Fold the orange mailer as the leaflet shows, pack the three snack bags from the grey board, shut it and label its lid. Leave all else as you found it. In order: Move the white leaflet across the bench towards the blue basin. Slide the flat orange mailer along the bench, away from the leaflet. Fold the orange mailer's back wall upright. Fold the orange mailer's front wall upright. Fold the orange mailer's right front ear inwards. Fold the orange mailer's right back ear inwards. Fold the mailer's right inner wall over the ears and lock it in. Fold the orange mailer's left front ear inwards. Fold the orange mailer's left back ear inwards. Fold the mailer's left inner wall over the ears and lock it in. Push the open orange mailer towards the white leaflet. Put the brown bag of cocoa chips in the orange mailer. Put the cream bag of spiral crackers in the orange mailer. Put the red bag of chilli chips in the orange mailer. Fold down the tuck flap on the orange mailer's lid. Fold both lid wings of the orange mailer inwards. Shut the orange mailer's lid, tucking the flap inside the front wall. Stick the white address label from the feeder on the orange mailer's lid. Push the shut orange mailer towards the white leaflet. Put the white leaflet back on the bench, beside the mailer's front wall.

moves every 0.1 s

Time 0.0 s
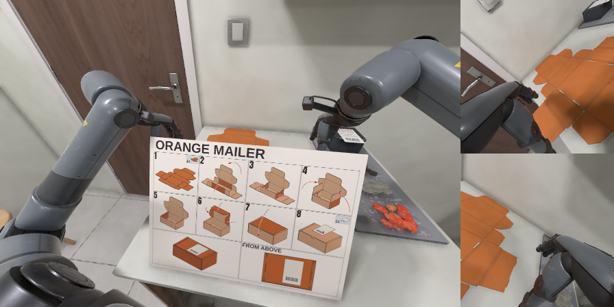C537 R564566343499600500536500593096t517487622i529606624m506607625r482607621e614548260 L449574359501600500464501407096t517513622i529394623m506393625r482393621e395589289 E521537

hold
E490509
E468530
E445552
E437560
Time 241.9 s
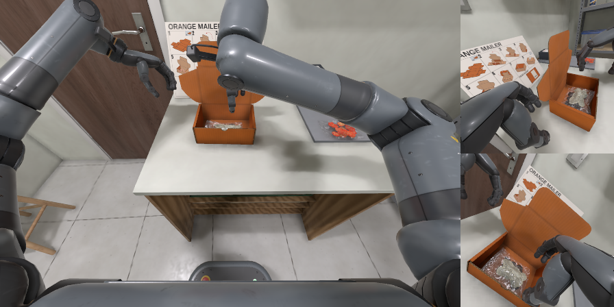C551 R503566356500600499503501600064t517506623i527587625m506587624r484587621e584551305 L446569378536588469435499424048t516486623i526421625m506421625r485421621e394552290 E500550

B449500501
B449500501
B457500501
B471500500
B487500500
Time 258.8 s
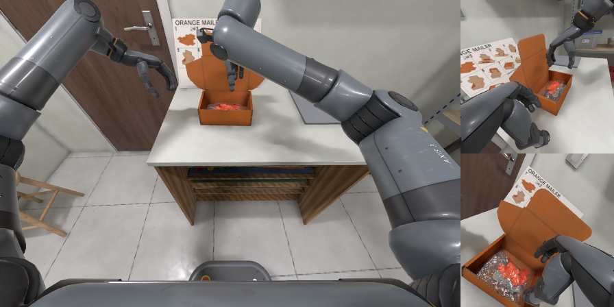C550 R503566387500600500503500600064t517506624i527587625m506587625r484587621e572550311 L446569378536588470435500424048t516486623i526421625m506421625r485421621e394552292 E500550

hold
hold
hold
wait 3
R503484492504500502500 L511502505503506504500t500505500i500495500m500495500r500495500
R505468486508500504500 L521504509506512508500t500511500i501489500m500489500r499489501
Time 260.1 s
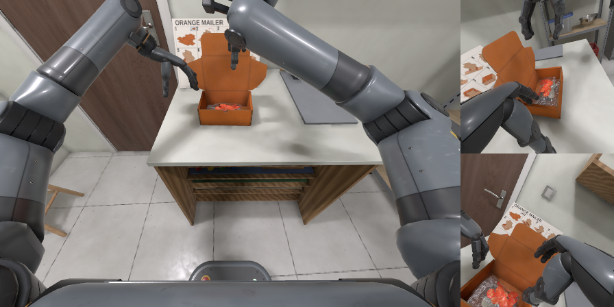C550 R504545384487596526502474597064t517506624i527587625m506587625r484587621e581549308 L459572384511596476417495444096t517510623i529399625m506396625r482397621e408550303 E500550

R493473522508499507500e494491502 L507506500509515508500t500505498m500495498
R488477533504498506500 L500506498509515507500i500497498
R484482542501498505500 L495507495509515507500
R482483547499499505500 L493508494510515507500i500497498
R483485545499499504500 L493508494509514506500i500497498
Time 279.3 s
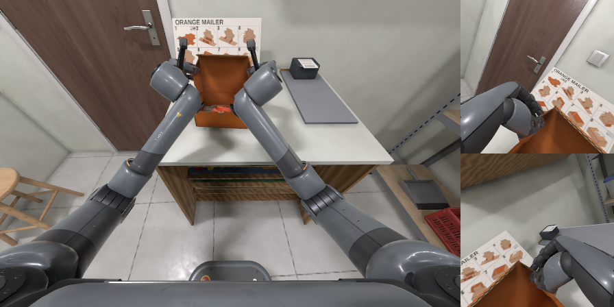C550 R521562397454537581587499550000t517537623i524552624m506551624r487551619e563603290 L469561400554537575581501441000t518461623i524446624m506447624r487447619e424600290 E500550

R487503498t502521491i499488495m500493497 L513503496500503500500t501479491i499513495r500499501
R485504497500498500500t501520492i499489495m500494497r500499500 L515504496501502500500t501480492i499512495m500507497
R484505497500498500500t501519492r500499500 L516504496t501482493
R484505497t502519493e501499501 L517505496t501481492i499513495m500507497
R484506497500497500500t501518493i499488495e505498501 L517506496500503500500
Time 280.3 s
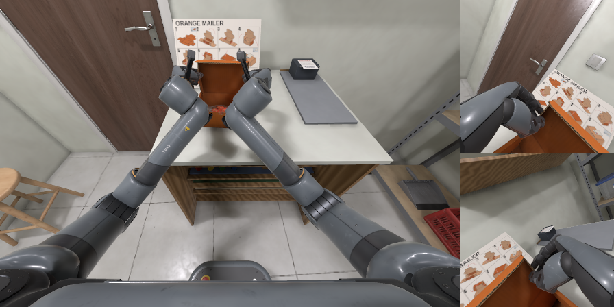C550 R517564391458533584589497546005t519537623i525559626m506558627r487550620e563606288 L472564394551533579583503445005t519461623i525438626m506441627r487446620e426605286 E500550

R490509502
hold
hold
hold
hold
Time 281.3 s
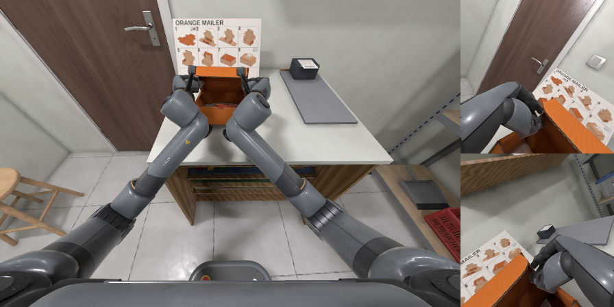C550 R516570386456531585588496547006t518536623i525560626m506557627r487550620e565610283 L472569389551531580583504445005t519461623i525437627m506442626r487446620e424609280 E500550

R495516495500493499500 L508516494500502500500
R496515496500492499500 L507515495500500501500
R497515497500491499500e516503490 L506515496499499500500
R497515498499490499500 L504515497499498500500
R498514499499491499500 L504514498499498500500
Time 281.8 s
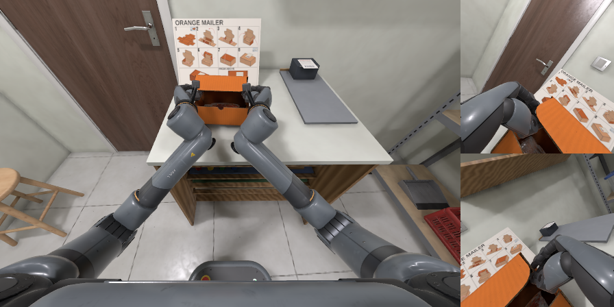C550 R517576383449529581583493555005t517536623i524558626m506556627r487550620e572613276 L472575385546529584587505451003t518461623i525438626m506444626r487446620e425613275 E500550

R497509499 L504509499499499500500
R496505500499496500500t503519493i499486495m500490496 Li499517494m500507497
hold
hold
L504503502
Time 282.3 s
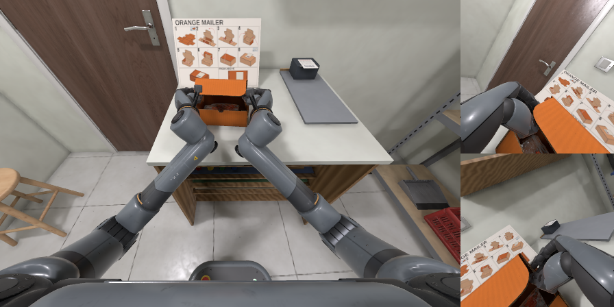C550 R517577382446529579581493558005t517535623i524558626m506556627r487550620e573614274 L472576384544528585588504453002t518461623i525439626m506445625r487446620e426614274 E500550

Rt503514495i499489496m500493496 Lt502485494m500506497
Rt501505499i500496499m500497499 L503503502t502486495i499515495
Rt500499500i500501500m500501500r500501500 L502503502t502487495m500505498
R496503502t499499500i500501500m500502500r500502500 L501503502i499514495
R498503502t499499500i500501500m500503500r500503500 Lt501488495m500504498
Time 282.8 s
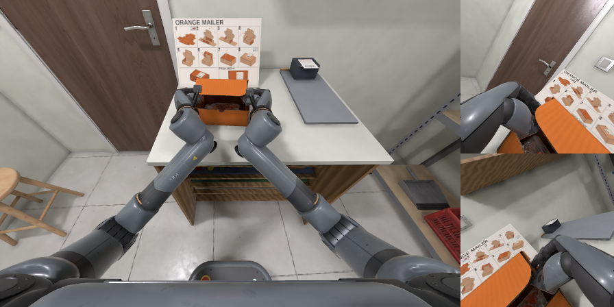C550 R517577382445529579581494559010t517533624i525562626m506557627r487552620e574614274 L471577385544528585588504453002t518461623i525440626m506445625r487446620e426614274 E500550

Rt499498499i500500499m500503500r500503500 L501502501i499512496
R500502499t499495500i500504499m500506500r499508500 L500502500
R500500487t500489500i501509498m500512499r499509500 Li499511497
R501498474t500485500i501515497m500511498r499513501 Lt502488496i499510497
R505496471498499500500t500483500i502518497m500512498r499515501e509504486
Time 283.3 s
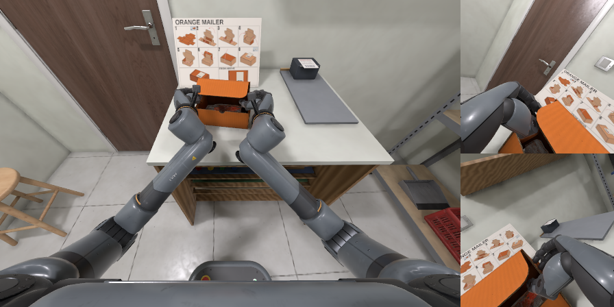C550 R517577376445530578580494559031t517523624i526572624m506568626r486563620e574615270 L471577384545529585588504452000t518460622i524442626m506445625r487446620e426614273 E500550

R509493475495498500500t500483500i502521497m500515499r498518501
R515491484490497500500t500485500i501513501m500517500r498521501
R519487492486496500500t500492500i500504502m500513500r499514500 L500502501500500500500
R523485497483495500500t500498500m500506500r499508500
R524484500482495500500
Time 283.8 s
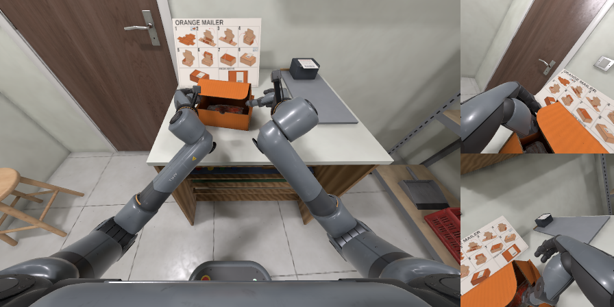C550 R527571368440546565576509564068t517505624i527589625m506588625r484588621e578613272 L471577385545528585588504452000t518460622i524443625m506445625r487446620e425614273 E500550

R521483502483494498500i500499500
R515484504485493496500i500499500e504479528
R508484507489491493500
R502484509491488491500
R497485511493487490500
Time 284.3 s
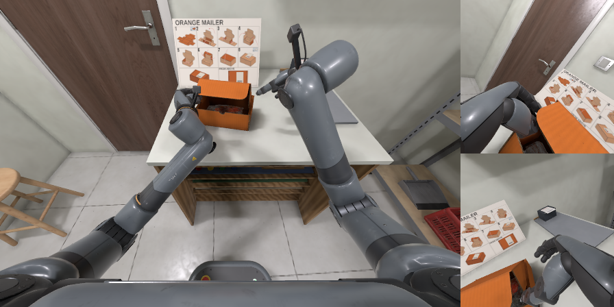C550 R532564370436563544567517572067t517505624i527588625m506588625r484588621e579602286 L471577384545529585588504452000t518460622i524443625m506445625r487446620e425614273 E500550

R495485512494486489500
R493485512495486488500
R493485512495486488500
R493485512495486489500
R492485512495486489500
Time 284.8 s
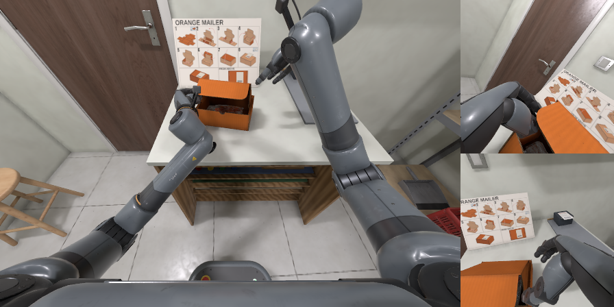C550 R528556376444581518547513587067t517505624i527588625m506588625r484588621e579587299 L471577384545528585588504452000t518460622i524443625m506445625r487446620e425614273 E500550

R491487511495486488500
R489488511495486488500 Lt503489496i499507497m500504499
R482492511495486488500
R475497511495487488500
R467503510496488487500
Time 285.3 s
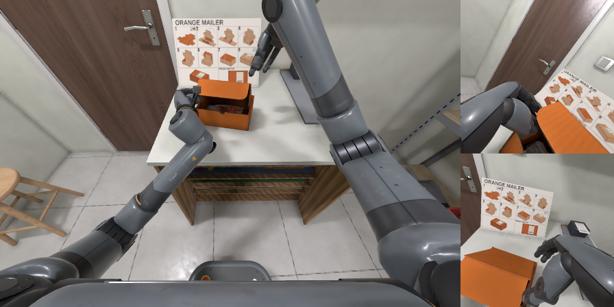C550 R519552381462593497526514595067t517505624i527588625m506588625r484588621e573570308 L471577385545529585588504452000t519460622i524443625m506445625r487446620e425614273 E500550

R461507510497488486500
R457509509497488486500
R456509509496488486500
R456510509497488486500
R459510508497489487500
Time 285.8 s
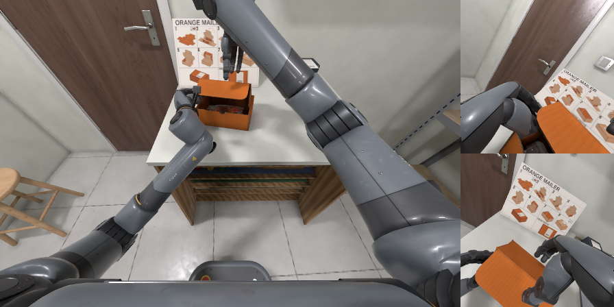C550 R499557385487598485510517598067t517505624i527588625m506588625r484588621e555556313 L471577385545529585588504452000t519460622i524443625m506445625r487446620e425614273 E500550

R475506505499494492500
R491502502
R500501501501500500500
hold
R500500500
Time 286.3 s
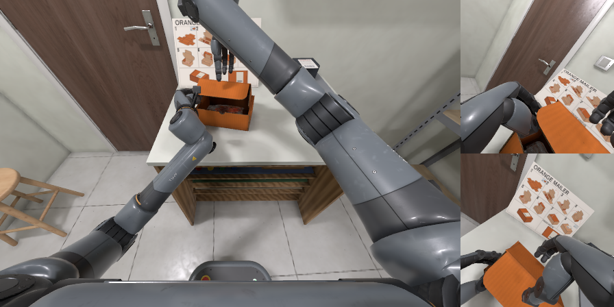C550 R493558386496598483505517598067t517505624i527588625m506588625r484588621e549552313 L471577385545529585588504452000t519460622i524443625m506445626r487446620e425614273 E500550

hold
hold
R501508496500506500500
R501515492500511500500
R501518492501511500500
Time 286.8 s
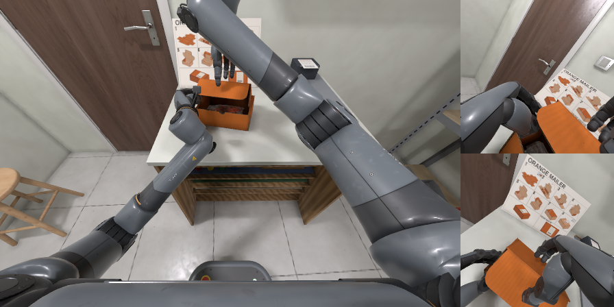C550 R493561384494599484513517598067t517505624i527588625m506588625r484588621e550555313 L471577385545529585588504452000t519460622i524443625m506445626r487446620e425614273 E500550

R502517494503509500500
R501515498506505499500 Li500506499m500504498
R501512500507502498500e509511499
R500507500e508505499
R500504500
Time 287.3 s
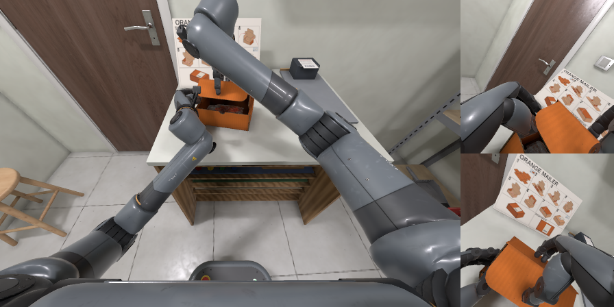C550 R494568383495600493522508597067t517505624i527588625m506589625r484588621e553562312 L471577385545529585588504452000t519460622i524443626m506445625r487446620e425614273 E500550

R500503501500500500500
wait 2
Lt501492497i500504498m500503498
Lt500497499i500501499m500501499
R500502500 Lt500501500i500499500m500499500r500499500
Lt500501500i500499500m500499500r500498500
Lt501502500i500498500m500498500r500497500
Lt501502500i500497500m500497500r500497500
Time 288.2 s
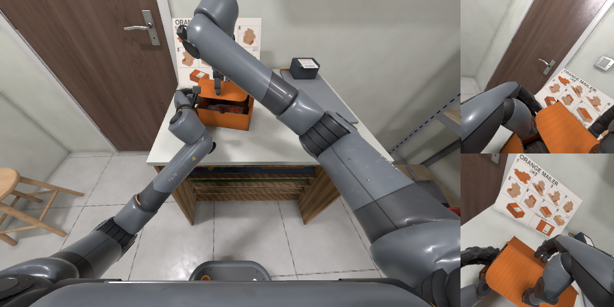C550 R494568383495600493522508597067t517505624i527588625m506589625r484588621e554562312 L471577385545529585588504452004t519462623i525441625m506443625r487444620e425614273 E500550

Lt500506500i501493500m500493500r499494500
Lt499515501i501490500m500488500r499490501
Lt499523500i501487499m500485499r499488501
Lt499525499i501488499m500487499r499486501
Lt500520499r499489500
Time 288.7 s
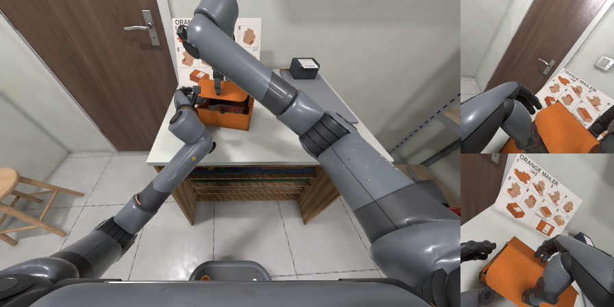C550 R494568383495600493522508597067t517505624i527588625m506589625r484588621e554562312 L471577385545529585587504452045t517487623i526425624m506425624r485428621e425614273 E500550

Lt500513499
hold
Lt500501500
Lt501497500
Lt501495500
Lt501494501
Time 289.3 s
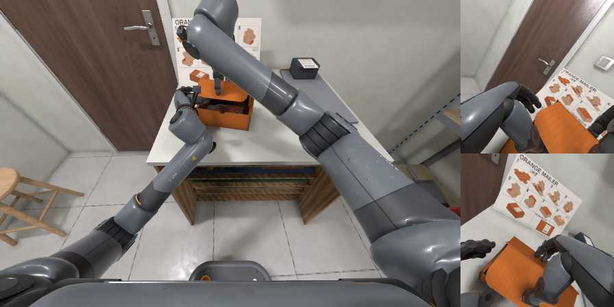C550 R494568383495600493522508597067t517505624i527588625m506589625r484588621e554562312 L471577385545529585588504452052t517492622i526423624m506424624r485423621e425614273 E500550

Rt501501499 Lt501494501
Lt501494501
Rt501501500 Lt501495501
Lt500496501
Lt500496500
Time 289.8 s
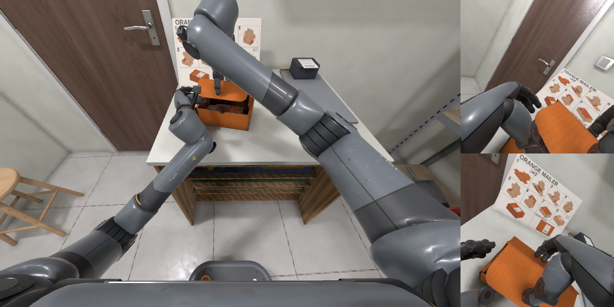C550 R494568383495600494522507597067t517505623i527588625m506589625r484588621e554562312 L471577385545529585588504452045t517485624i526423624m506424624r485423621e425614273 E500550

Lt500497500
hold
Rt500501500m500498499
hold
Rm500498500
Lt501500500
Rt499501501 L498499498
L494500488
L489501478t501501500e487504483
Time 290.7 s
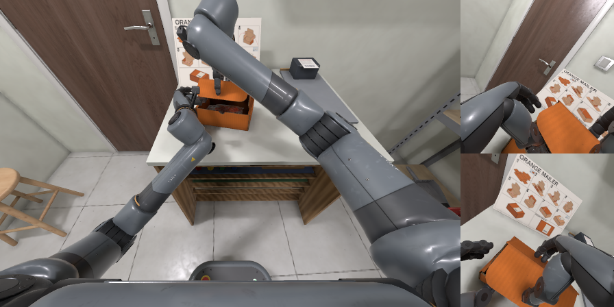C550 R494568383495600493522508597067t517505624i527588625m506588624r484588621e554562312 L470577382545529585588504452044t517484624i526423624m506424624r485423621e425614271 E500550

L485500474
L481498477t500499500
Ri500498500r500496500 L473495483t499498500
Rt500504500i500495500m500498500r501494500 L465492489e479497482
L458489494e476494485
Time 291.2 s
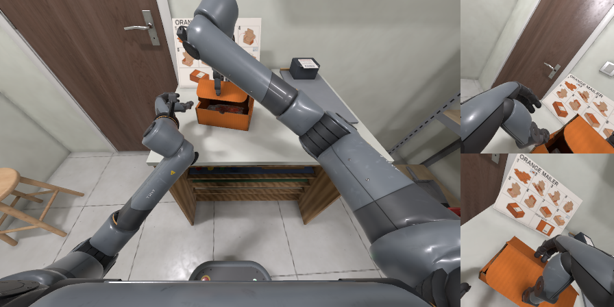C550 R494568383495600493522508597066t517506624i527587625m506588624r484585621e554562312 L457576372545529585588504452043t517483624i526423624m506424624r485423621e415616260 E500550

Rt500505500m500497500r500497500 L456488498e477492487
Ri500497500m500497500r500499500 L472492499
Rt500503500
Rt500501500 L500500500
Rt500500499
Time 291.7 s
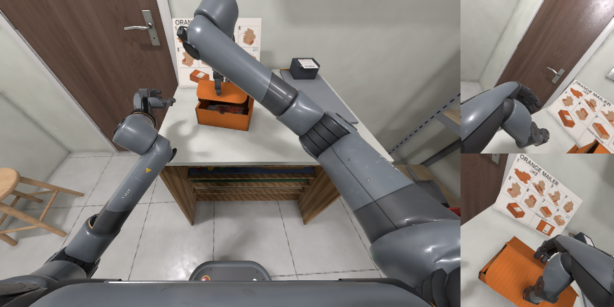C550 R494568383495600493522508597061t517508624i527585624m506587624r484583621e554562312 L445572371545529585587505452043t517483624i526423624m506423624r485423621e409613257 E500550

Rt500499499i500499500
Rt500499500
R500501499501500500500t500505500i500497500m500497500r500499500
R500502498504500499500
R499503497506500499500t500506500i500495500m500496500
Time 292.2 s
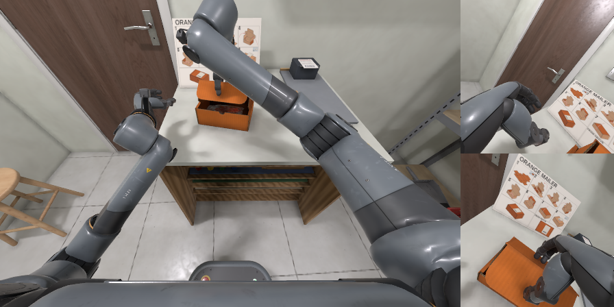C550 R494569383496600497522504597058t517510623i527584624m506586624r484583621e554563312 L445572371545529585588505452043t517483624i526423624m506423624r485423621e409614257 E500550

R499503497507500499500t500505500i500494500m500495500
R499503498507500498500m500495500r500499500
R500503499507500498500t501505500i500495500m500495500
R500503500507500498500t501505500
R500503501507500498500t501505500i500495500m500496500r500499500
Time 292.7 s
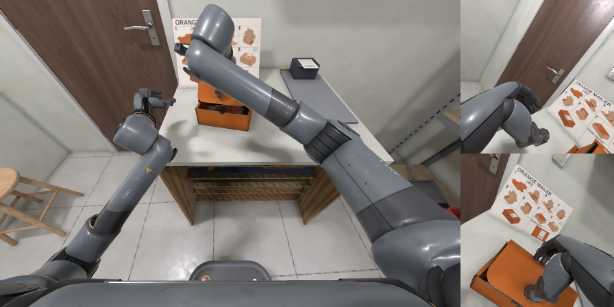C550 R494570383499599511522490597051t517513624i527580625m506581625r484582621e558566311 L445572371545529585588505452043t517483624i526423624m506423624r485423621e409614257 E500550

R500503501508500499500t500505500
R500503500509500499500t500506500i500495500m500497500
R500504500509500498500m500497500r500499500
R500504500509500498500t501506499i500495499m500496499
R500505500508500498500i500495499m500496499
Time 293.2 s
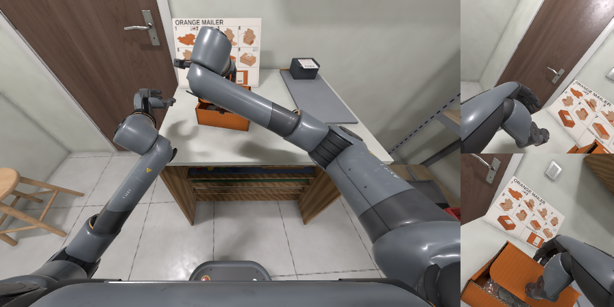C550 R494571384502596527522474594043t517517623i526576624m506577624r484581621e561570310 L445572371545529585588505452043t517483624i526423624m506423624r485423621e409614257 E500550

R500504500505500499500t500505499r500499500
R499504499503500499500i500496500m500497500
R499505498504500499500i500496500
R499507497506500499500r500499500
R499509496507500498500
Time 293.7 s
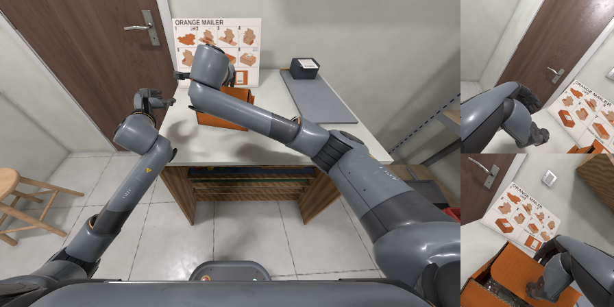C550 R494573383505593536521464591042t516517623i526575625m506576624r485580621e563572309 L445572371545529585588505452043t517483624i526423624m506423624r485423621e409614257 E500550

R499510495508500498500
R499511495509500498500
R499511496509500498500
R499511496508500498500
R499511496508500498500e506505497
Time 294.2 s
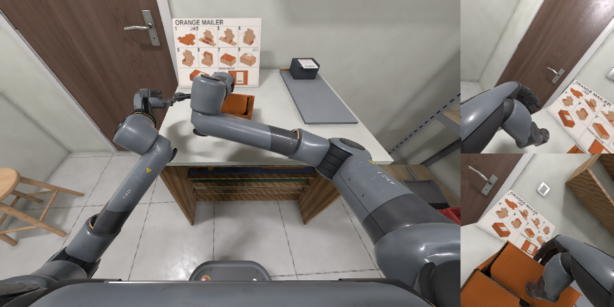C550 R493578381508586550520449584041t516518623i526575625m506576624r485579621e566576307 L445572371545529585588505452043t517483624i526423624m506423624r485423621e409614257 E500550

R499511497508500498500t501505500r500499500e506503498
R499508498506500499500
hold
Rt501504500r500499499
hold
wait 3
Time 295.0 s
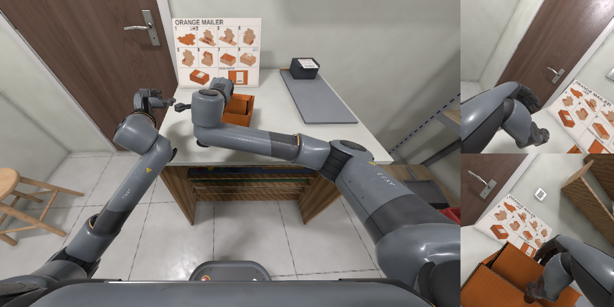C550 R493580380509582556519443580041t516518623i526575625m506576624r485578620e568577307 L445572371545529585588505452043t517483624i526423624m506423624r485423621e409614257 E500550

R500500498495500501500t500502500i500498500m500499500
R499499496490500502500t500500499i500499500m500499500
R498498494488500502500t500499500i500501500m500501500r500501500
R498498494489500503500t500498500i500501500m500501500r500502500
R499499494489500503500t500497501i500502500m500502500r500503500
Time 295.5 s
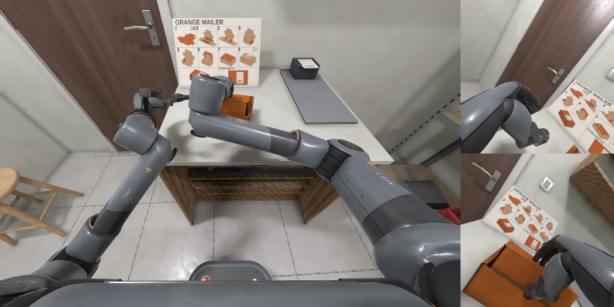C550 R492579377506591542521458588045t516516623i526577625m506579625r485579620e566577307 L445572371545529585588505452043t517483624i526423624m506423624r485423621e409614257 E500550

R499500494489500502500t500497500i500503500m500502500r500504500
R499502494490500502500t500492500i501509500m500507500r499508500
R499504495492500502500t500487500i501516499m500513499r499513500
R499507497494500501500t501486500i502519499m500517499r499513500
R499508498i501509500m500515499r499508500
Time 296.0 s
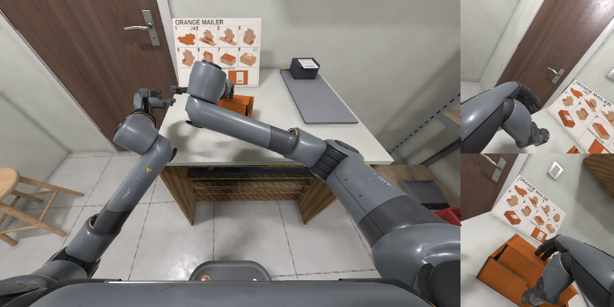C550 R492581374503596528522472594079t517502624i528597624m506597624r483594621e563578307 L445572371545529585588505452043t517483624i526423624m506423624r485423621e409613257 E500550

R500508498498501500500i500501500m500509499r500502500
R500508497t500498500
R500510498499500501500i500496501m500497501
R500510499i500496501m500493501r500499501
R500509499499500500500i500495501e503501499
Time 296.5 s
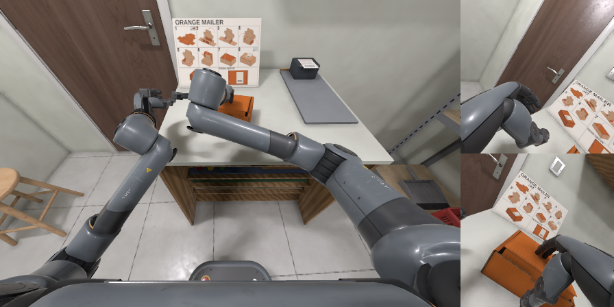C550 R491585373502596527522474594083t517499624i528596625m506600624r483595621e563580306 L445572371545529585588505452043t517483624i526423624m506423624r485423621e409614257 E500550

R500508499m500494501
R500508499m500494501
R500506498m500494501
R501489498i500498500m500493500
R506471498i500501500
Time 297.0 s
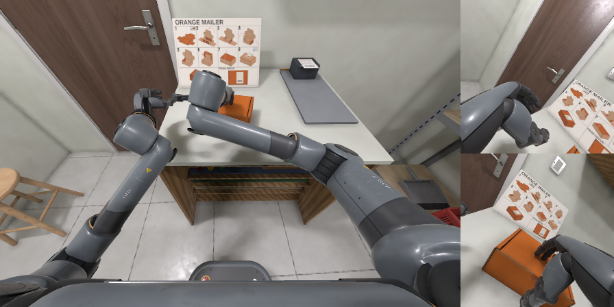C550 R492584372503597526522474594078t517499624i528592625m506593625r483594621e564580306 L445572371545529585588505452043t517483624i526423624m506423624r485423621e409614256 E500550

R519468500501500501500m500499500
R533477502503499501500i500502500m500502500
R542486505503499501500e535499493
R545488506503500501500m500502500
R546489506503500501500
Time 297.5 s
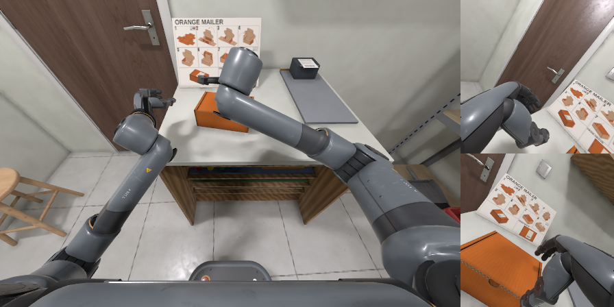C550 R511573374501595531522470593079t517499624i528594625m506594625r483594621e577578304 L445572371545529585588505452043t517483624i526423624m506423624r485423621e409613257 E500550

R545489505503500501500
R546489505503500501500
R543490505503500500500e531499483
R527494503502500500500
R509498501
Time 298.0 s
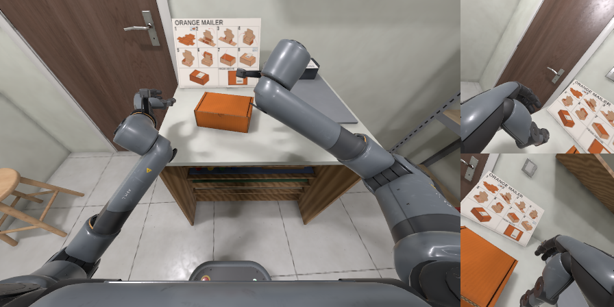C550 R530569376499594535522466591080t517499624i528594625m506595625r483594621e592579296 L445572371545529585588505452043t517483624i526423624m506423624r485423621e409614257 E500550

hold
hold
hold
L500499500
R509499505502499499500t500505500i500496500m500495500r500496500 L499499502499504502500t500506500i501494500m500494500r499494500
